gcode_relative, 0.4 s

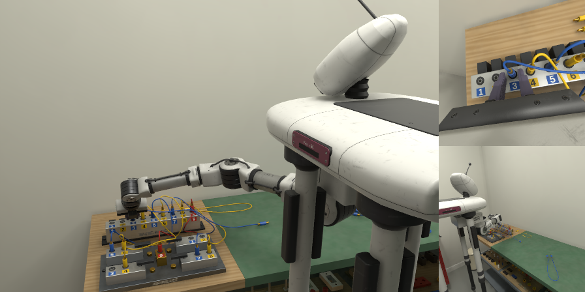R 798 524 93, 65 1 -76, 1 -100 0, 26. Base. Camera -578 532 774, 92 -25 -29, -27 -96 -2

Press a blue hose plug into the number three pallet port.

G91 G1 X-10.0 Y-0.3 Z13.3 A-0.1 B0.1 C0.2 S25.6
